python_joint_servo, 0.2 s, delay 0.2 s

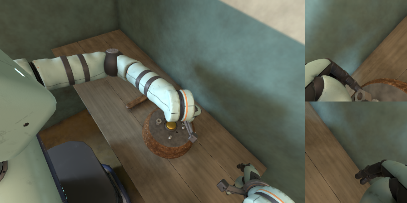R joints 40 77 -19 121 86 -84 63, 517 -302 132, 0 0 -100, 98 17 0, 81, tips 13 -8 104, 18 86 105, 3 86 106. L joints 91 20 -59 96 88 -127 127, 523 -74 155, -1 1 -100, -100 0 1, 8, tips 13 -24 104, 13 -53 105, 5 -37 56. Torso joints 164. Base. Camera 233 -165 632, 41 40 -82, 78 -61 10
right.servo_j([0.702, 1.347, -0.331, 2.106, 1.508, -1.474, 1.094])
right.gripper.move(0.081)
right.move_thumb(0.013, -0.008, 0.104)
right.move_index(0.018, 0.086, 0.105)
right.move_middle(0.003, 0.086, 0.106)
left.servo_j([1.592, 0.350, -1.036, 1.671, 1.530, -2.219, 2.221])
left.gripper.move(0.008)
left.move_thumb(0.013, -0.024, 0.104)
left.move_index(0.013, -0.053, 0.105)
left.move_middle(0.005, -0.037, 0.056)
torso.move(0.164)
base.move(0.000, 0.000, 0.000)

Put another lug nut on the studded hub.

right.move_middle(0.003, 0.086, 0.105)
left.servo_j([1.579, 0.348, -1.043, 1.673, 1.510, -2.207, 2.216])
left.gripper.move(0.000)
left.move_thumb(0.013, -0.029, 0.103)
left.move_index(0.013, -0.049, 0.104)
left.move_middle(0.005, -0.037, 0.058)
